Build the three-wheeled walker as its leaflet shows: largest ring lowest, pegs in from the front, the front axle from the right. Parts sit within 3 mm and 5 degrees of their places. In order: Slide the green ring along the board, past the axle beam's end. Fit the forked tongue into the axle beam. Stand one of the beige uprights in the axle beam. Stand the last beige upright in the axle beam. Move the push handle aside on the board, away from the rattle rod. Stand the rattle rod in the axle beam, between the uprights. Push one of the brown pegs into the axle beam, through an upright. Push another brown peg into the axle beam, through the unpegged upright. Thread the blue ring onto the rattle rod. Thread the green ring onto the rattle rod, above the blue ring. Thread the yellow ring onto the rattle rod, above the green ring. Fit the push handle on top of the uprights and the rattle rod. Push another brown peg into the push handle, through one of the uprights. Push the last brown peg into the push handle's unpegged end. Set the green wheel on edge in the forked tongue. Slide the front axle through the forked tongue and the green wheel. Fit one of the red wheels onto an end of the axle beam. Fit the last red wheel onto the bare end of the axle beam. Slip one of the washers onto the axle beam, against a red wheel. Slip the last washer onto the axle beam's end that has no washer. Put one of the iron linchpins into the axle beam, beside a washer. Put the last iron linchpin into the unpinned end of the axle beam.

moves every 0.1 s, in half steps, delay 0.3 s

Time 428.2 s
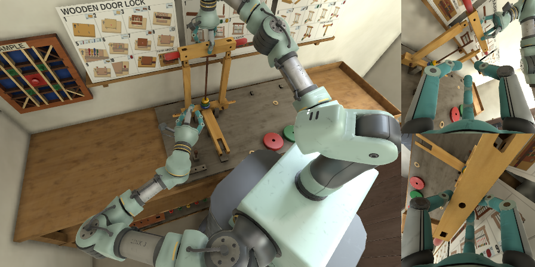C556 R510628447500600500468500595042t500460647i519515644m483516644e561591401 L496651373518495598499400495027t500522646i519489646m482489646e436657266

hold
hold
R504498495498502501500
R505500497496502500500
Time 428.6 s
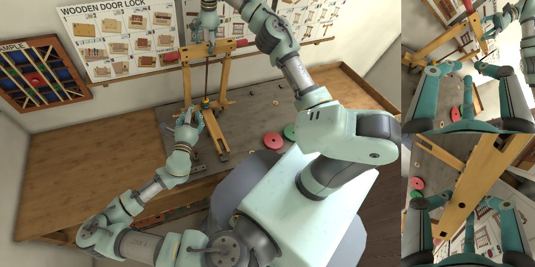C556 R511628446500600500468500595042t500460647i519515644m483515644e563591402 L496651373518495598499400495027t500522646i519489646m482489646e436657266

R506504499494502501500
R506506499494502501500
R505508497
R504510495
R506510494i501488498m500485497
